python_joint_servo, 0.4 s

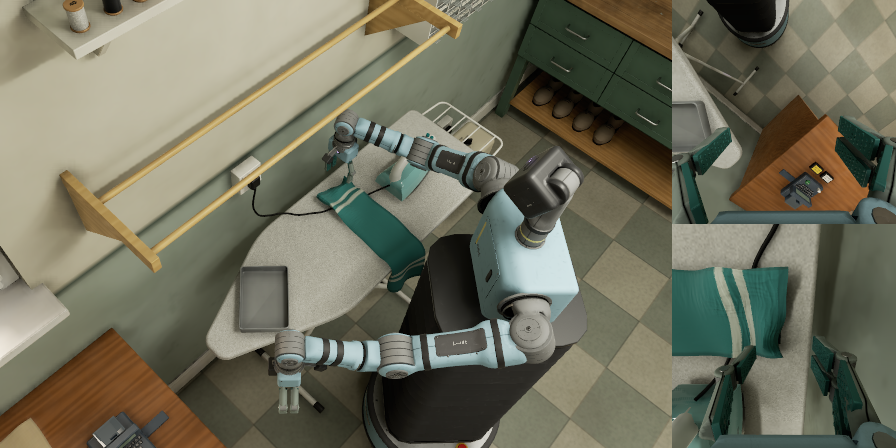R joints 30 45 63 39 -100 116, 386 -517 952, 0 0 -100, 71 -71 0, 70. L joints 65 0 45 0 -110 0, 552 212 1057, 0 0 -100, 0 100 0, 120. Torso joints 459. Camera 568 733 2571, -8 -54 -84, -100 4 7
right.servo_j([0.522, 0.793, 1.097, 0.674, -1.738, 2.020])
right.gripper.move(0.070)
left.servo_j([1.142, 0.000, 0.778, 0.000, -1.920, 0.000])
left.gripper.move(0.120)
torso.move(0.459)

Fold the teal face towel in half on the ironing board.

right.servo_j([0.716, 0.662, 0.807, 0.531, -1.759, 1.923])
right.gripper.move(0.062)
left.servo_j([1.138, 0.000, 0.788, -0.001, -1.925, 0.000])
